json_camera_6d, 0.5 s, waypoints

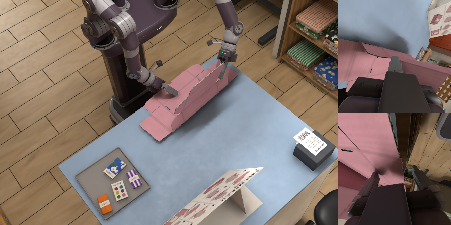R -1 -106 1980, 71 38 60, -54 -26 80, 94. L 231 -166 1857, -25 94 25, -38 14 -91, 0. Base. Camera 1584, -7 -55 -83
{"right": {"position": [-0.001, -0.106, 1.980], "rotation": [-0.460, 0.888, -0.021, -0.539, -0.260, 0.801], "gripper": 0.094}, "left": {"position": [0.231, -0.166, 1.857], "rotation": [0.889, 0.325, -0.323, -0.382, 0.137, -0.914], "gripper": 0.000}, "base": [0.000, 0.000, 0.000]}

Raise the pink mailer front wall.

{"right": {"position": [0.000, -0.104, 1.987], "rotation": [-0.474, 0.881, -0.004, -0.557, -0.297, 0.776], "gripper": 0.094}, "left": {"position": [0.186, -0.185, 1.909], "rotation": [0.854, 0.394, -0.339, -0.440, 0.200, -0.875], "gripper": 0.000}, "base": [-0.001, 0.000, 0.000]}
